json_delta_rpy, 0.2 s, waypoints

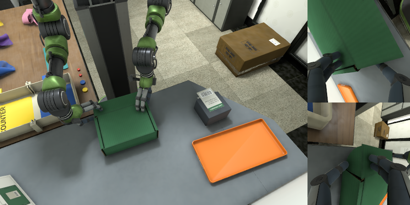R 358 -167 62, -27 63 -73, -24 69 68, 50, tips 0 -33 145, 12 32 146, -12 35 147. L 384 58 61, 52 -30 -80, -61 53 -59, 79, tips 0 47 146, 12 -50 146, -12 -48 147. Base. Camera 861 -57 821, -52 18 -84, 32 95 0

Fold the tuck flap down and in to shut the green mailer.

{"right": {"position": {"x": -0.1, "y": 0.0, "z": -2.1}, "rotation": {"roll": -0.8, "pitch": 0.2, "yaw": -0.1}, "grip": 0.27, "thumb": {"thumb_x": 0.0, "thumb_y": -0.4, "thumb_z": 0.0}, "index": {"index_x": 0.0, "index_y": 0.5, "index_z": 0.0}, "middle": {"middle_x": 0.0, "middle_y": -15.1, "middle_z": -2.0}}, "left": {"position": {"x": -0.2, "y": 0.2, "z": -8.2}, "rotation": {"roll": 1.6, "pitch": 1.7, "yaw": 0.1}, "grip": 0.51, "thumb": {"thumb_x": 0.0, "thumb_y": -0.8, "thumb_z": 0.4}, "index": {"index_x": 0.0, "index_y": 18.1, "index_z": 1.0}, "middle": {"middle_x": 0.0, "middle_y": 8.9, "middle_z": 0.1}}, "base": {"forward": 0.1, "left": 0.0, "turn_left": 0.0}}
